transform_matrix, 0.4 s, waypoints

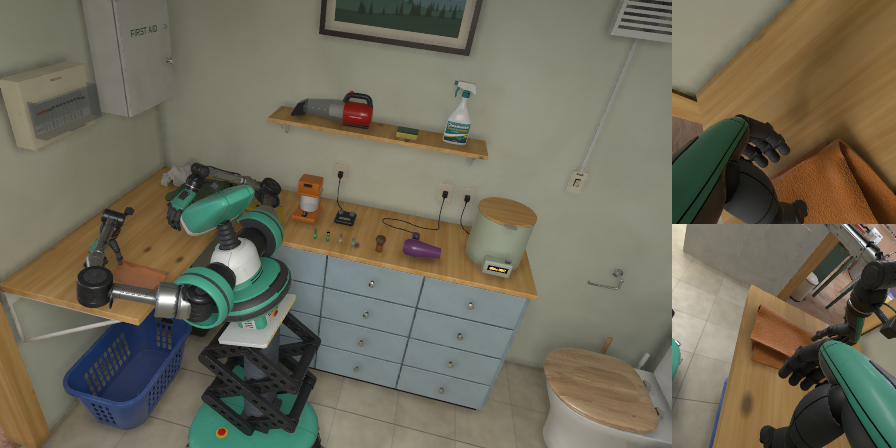R 388 -170 1024, 0 0 -100, 26 96 0, 56, tips 15 12 124, 21 82 125, 4 82 125, -13 83 121, -28 85 110. L 568 46 926, -24 -2 -97, -97 -7 24, 52, tips 15 -13 124, 21 -81 125, 4 -80 125, -13 -82 122, -27 -83 109. Base. Camera -540 1129 2011, 20 -83 -52, -95 -30 10
right matrix: -0.965 0.264 0.001 0.388 0.264 0.965 0.000 -0.170 -0.001 0.000 -1.000 1.024; gripper: 0.056; thumb: 0.015 0.012 0.124; index: 0.021 0.082 0.125; middle: 0.004 0.082 0.125; ring: -0.013 0.083 0.121; little: -0.028 0.085 0.110
left matrix: 0.072 -0.968 -0.240 0.568 -0.997 -0.069 -0.018 0.046 0.001 0.241 -0.971 0.926; gripper: 0.052; thumb: 0.015 -0.013 0.124; index: 0.021 -0.081 0.125; middle: 0.004 -0.080 0.125; ring: -0.013 -0.082 0.122; little: -0.027 -0.083 0.109
base: 0.000 0.000 0.000

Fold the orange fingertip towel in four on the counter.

right matrix: -0.965 0.264 0.001 0.388 0.264 0.965 0.000 -0.169 -0.001 0.000 -1.000 1.024; thumb: 0.015 0.011 0.124; index: 0.021 0.083 0.125
left matrix: 0.071 -0.968 -0.239 0.572 -0.997 -0.069 -0.018 0.047 0.001 0.240 -0.971 0.881; gripper: 0.054; thumb: 0.015 -0.012 0.124; middle: 0.004 -0.081 0.125; little: -0.027 -0.084 0.109
